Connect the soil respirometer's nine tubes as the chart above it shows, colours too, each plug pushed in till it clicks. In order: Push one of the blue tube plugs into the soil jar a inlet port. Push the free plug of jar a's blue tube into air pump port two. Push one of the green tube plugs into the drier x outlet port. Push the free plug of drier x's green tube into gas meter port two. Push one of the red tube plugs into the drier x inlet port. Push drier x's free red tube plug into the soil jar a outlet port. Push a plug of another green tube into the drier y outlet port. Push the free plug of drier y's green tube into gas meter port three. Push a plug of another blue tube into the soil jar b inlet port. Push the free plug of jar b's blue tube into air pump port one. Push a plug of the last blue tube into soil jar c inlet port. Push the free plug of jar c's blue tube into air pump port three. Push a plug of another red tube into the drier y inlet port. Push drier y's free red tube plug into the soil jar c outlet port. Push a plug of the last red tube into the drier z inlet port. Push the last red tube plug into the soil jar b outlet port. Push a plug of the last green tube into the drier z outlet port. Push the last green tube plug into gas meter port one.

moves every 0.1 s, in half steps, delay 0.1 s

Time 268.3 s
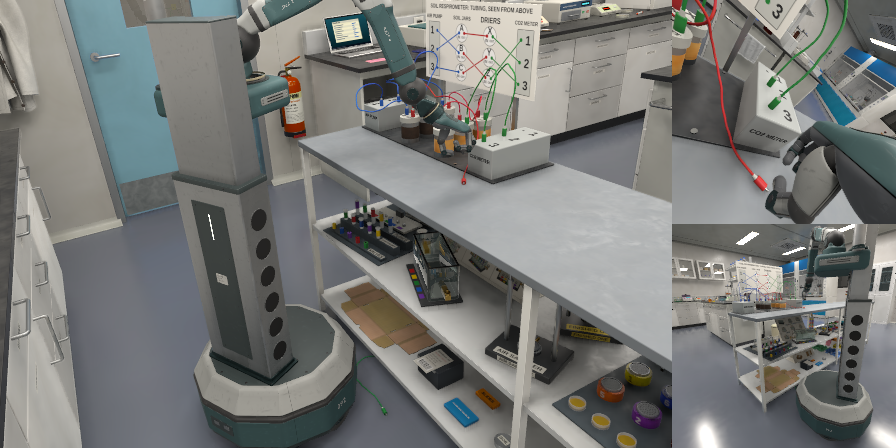C526 R578641628505600500599495488010t517529607i518564608m507544574e504511634

R513546475512518505500
R510542484508512504500
R505534496504506501500
R503528503
R502522506
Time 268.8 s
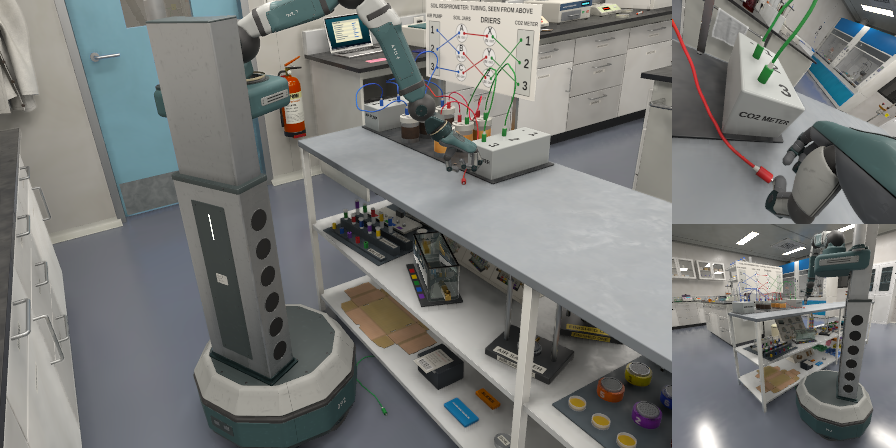C526 R580652625502600508597500475010t517529607i518564608m507544574e509522630

R502516506500498500500
R501508504
hold
hold
R502506508500498500500
R504514513
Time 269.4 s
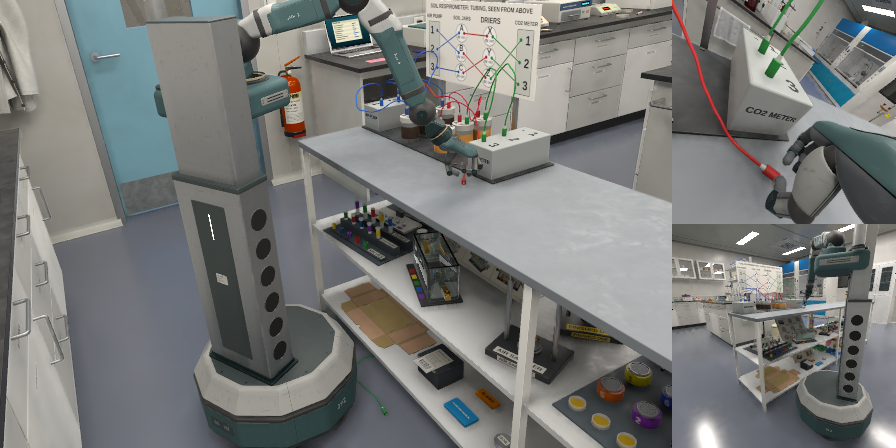C526 R580655626502600507597500476010t517529607i518564608m507544574e510525631

R505520515500498500500
R502520512500498500500
R502518506
R501518502
R500514500
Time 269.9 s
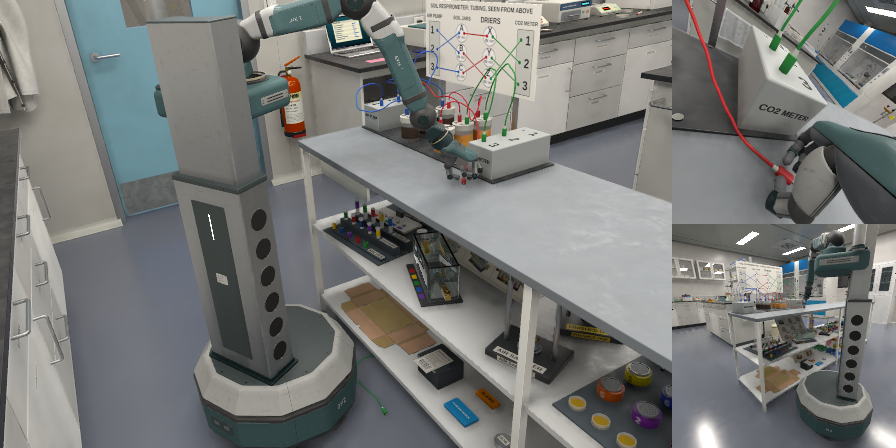C526 R581660629502600508597500478010t517529607i518564608m507544574e511530632

R500510500t501505500i501495500
R500506500
R498504501i500495500
Rt500502500i500497500
Rt500498499i500499499
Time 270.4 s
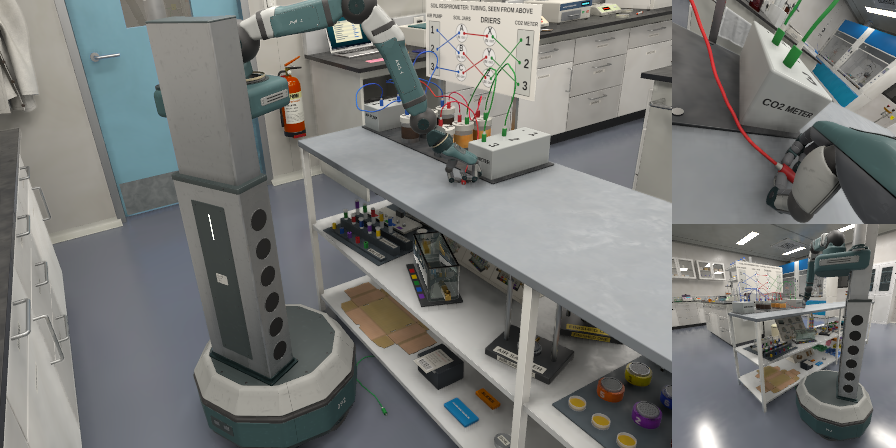C526 R582662629502600508597500478004t518533607i518560608m507544574e512532632

Rt500499499i500498499m500500498
R498504501498498501500m500500497
R498502501492490502500t500502500i500498500m500500497
R498502501486480502500m500500497
R501502502480470502500m500500497
